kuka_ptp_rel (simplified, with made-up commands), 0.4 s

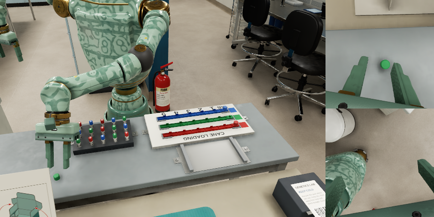R joints 14 124 -26 130 -91 64 -171, 320 -431 966, 0 0 -100, 0 -100 0, 110. L joints 86 18 -80 51 76 -83 -99, 731 211 904, 46 16 -87, 33 -94 0, 36. Torso joints 291. Base. Camera 1077 692 1457, -75 -32 -57, -39 92 0

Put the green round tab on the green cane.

R: PTP_REL {A1 -0.07, A2 -0.07, A3 0.00, A4 -0.13, A5 0.01, A6 0.01, A7 -0.11}
L: PTP_REL {A1 -0.04, A2 -3.20, A3 -0.36, A4 -5.04, A5 -2.02, A6 3.03, A7 -2.50}
